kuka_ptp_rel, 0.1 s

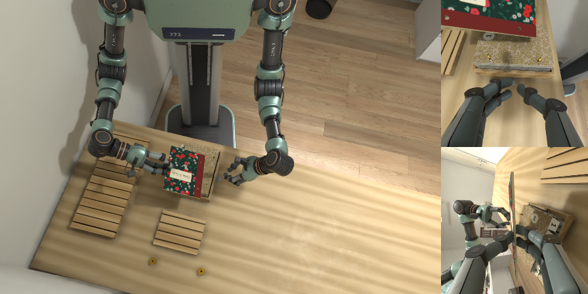R joints 4 14 99 78 -83 92, 481 -103 156, 18 90 -41, 17 -44 -88, 0, tips 0 -7 144, 12 7 146, -12 7 146. L joints 18 2 86 41 -110 -3, 477 112 89, -16 -59 -79, -97 26 0, 6, tips 0 12 145, 12 -11 147, -12 -11 146. Torso joints 772. Base. Camera 915 10 1245, -42 5 -90, 2 100 5

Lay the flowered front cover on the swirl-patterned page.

R: PTP_REL {A1 -3.45, A2 -0.61, A3 1.23, A4 0.46, A5 2.07, A6 2.26}
